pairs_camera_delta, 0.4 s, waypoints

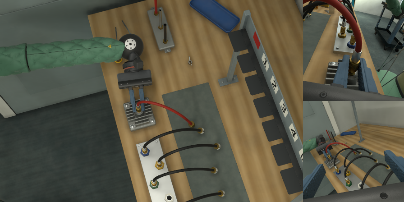R 27 337 1323, 33 -78 53, 94 32 -12, 110. L -43 24 1667, 13 99 -11, -99 13 -2, 17. Camera 2430, -3 -36 -93

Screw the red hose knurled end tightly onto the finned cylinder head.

R: position x=-1 y=+0 z=+0 rotation rx=+0.1 ry=+0.1 rz=+0.0 | L: position x=-1 y=+0 z=+2 rotation rx=+0.4 ry=+0.6 rz=+2.4 grip=-17
